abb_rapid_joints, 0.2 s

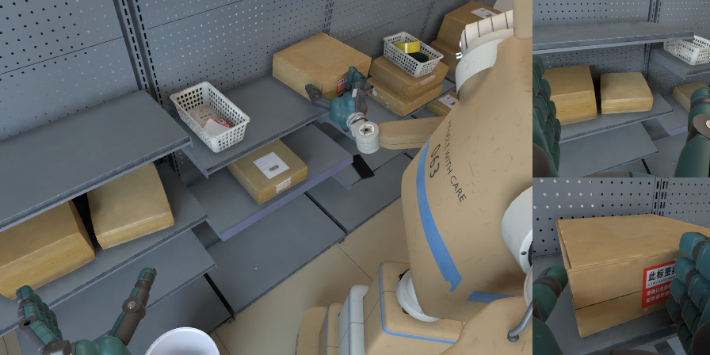R joints -34 26 106 107 64 20, 257 -656 430, 42 -91 0, -91 -42 0, 123, tips 0 -76 180, 43 73 183, 14 73 183, -14 73 183, -43 73 183. L joints 31 29 60 109 -70 7, 676 198 536, 43 -90 -12, -90 -43 3, 156, tips 0 97 180, 43 -93 183, 14 -93 183, -14 -93 183, -43 -93 183. Torso joints 728. Camera 345 425 1174, 8 -65 -76, -99 -14 2
T_ROB_R: MoveAbsJ [-33.7,26.4,106.1,106.7,63.6,20.4], vmax, fine, tool0;
T_ROB_R: g_MoveTo 123.0;
T_ROB_R: Set_thumb [0.0,-76.0,179.9];
T_ROB_R: Set_index [42.7,72.8,183.3];
T_ROB_R: Set_middle [14.2,72.8,183.3];
T_ROB_R: Set_ring [-14.2,72.8,183.3];
T_ROB_R: Set_little [-42.7,72.8,183.3];
T_ROB_L: MoveAbsJ [30.6,28.6,59.6,109.0,-70.3,6.6], vmax, fine, tool0;
T_ROB_L: g_MoveTo 156.4;
T_ROB_L: Set_thumb [0.0,96.6,180.2];
T_ROB_L: Set_index [42.7,-93.4,183.4];
T_ROB_L: Set_middle [14.2,-93.4,183.4];
T_ROB_L: Set_ring [-14.2,-93.4,183.4];
T_ROB_L: Set_little [-42.7,-93.4,183.4];
Set_torso [727.7];

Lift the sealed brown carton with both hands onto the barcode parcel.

T_ROB_R: MoveAbsJ [-36.1,30.1,105.1,108.5,64.4,24.1], vmax, fine, tool0;
T_ROB_R: g_MoveTo 121.0;
T_ROB_R: Set_thumb [0.0,-74.3,180.2];
T_ROB_R: Set_index [42.7,72.5,183.6];
T_ROB_R: Set_middle [14.2,73.6,183.4];
T_ROB_R: Set_ring [-14.2,73.0,183.2];
T_ROB_R: Set_little [-42.7,72.5,183.2];
T_ROB_L: MoveAbsJ [30.6,28.5,59.6,108.9,-70.2,6.7], vmax, fine, tool0;
